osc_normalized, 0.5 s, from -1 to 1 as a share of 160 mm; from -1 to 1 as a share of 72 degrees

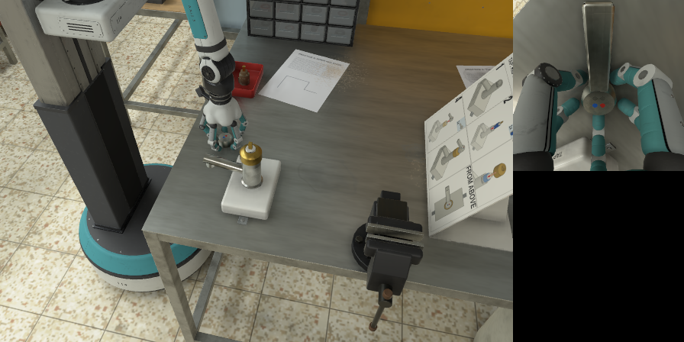R 466 -141 16, 0 0 -100, 100 3 0, 55, tips 0 -35 147, 34 -11 147, 21 29 146, -21 29 147, -33 -11 147. Base. Camera 787 -995 878, -17 65 -74, 97 24 -2

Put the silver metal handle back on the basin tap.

[0.000, 0.000, 0.000, 0.000, 0.000, 0.000, 0.48, 0.000, 0.047, -0.001, -0.042, 0.017, 0.000, -0.030, -0.039, 0.004, 0.025, -0.035, -0.001, 0.040, 0.016, 0.000, 0.000, 0.000, 0.000]
